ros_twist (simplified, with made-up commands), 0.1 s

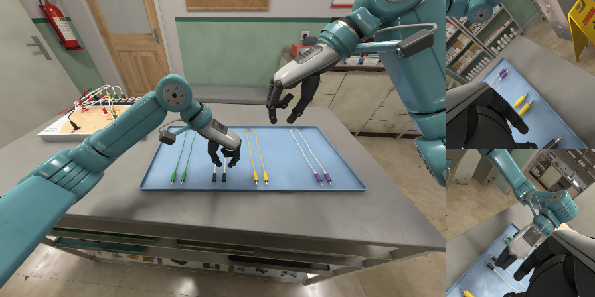R 491 -133 214, -2 -1 -100, 0 100 -1, 11, tips 15 29 125, 15 65 126, 6 44 74. L 480 -5 72, 0 0 -100, 6 100 0, 6, tips 15 -31 124, 16 -62 125, 7 -43 74. Base. Head 0 43. Camera 201 0 391, 73 0 -68, 0 -100 0

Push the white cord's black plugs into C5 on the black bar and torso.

right_twist: {linear: {x: 0.000, y: 0.000, z: 0.000}, angular: {x: 0.00, y: 0.00, z: 0.00}}
right_gripper: {position: 0.011}
right_thumb: {thumb_x: 0.000, thumb_y: 0.000, thumb_z: 0.000}
right_index: {index_x: 0.000, index_y: 0.000, index_z: 0.000}
right_middle: {middle_x: 0.000, middle_y: 0.000, middle_z: 0.000}
left_twist: {linear: {x: -0.029, y: 0.002, z: -0.092}, angular: {x: 0.00, y: 0.00, z: 0.00}}
left_gripper: {position: 0.007}
left_thumb: {thumb_x: 0.000, thumb_y: 0.000, thumb_z: 0.000}
left_index: {index_x: 0.000, index_y: 0.000, index_z: 0.000}
left_middle: {middle_x: 0.000, middle_y: 0.000, middle_z: 0.000}
cmd_vel: {linear: {x: 0.000, y: 0.000}, angular: {z: 0.00}}
head: {pan: 0.00, tilt: 0.00}
